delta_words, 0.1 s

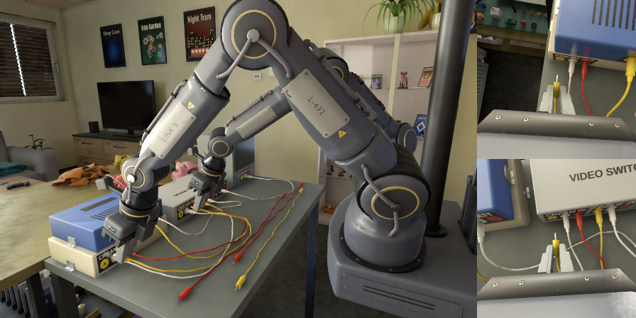R -127 342 802, -34 91 22, 53 0 85, 11. L -259 350 556, -36 92 17, 42 0 91, 11. Base. Camera 1180, 0 24 97, 100 2 0

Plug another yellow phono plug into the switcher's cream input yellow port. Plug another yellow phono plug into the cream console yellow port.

R left 16 down 24 away 8 ccw 3 close 11 L left 17 down 28 away 9 cw 3 close 11 B500500500
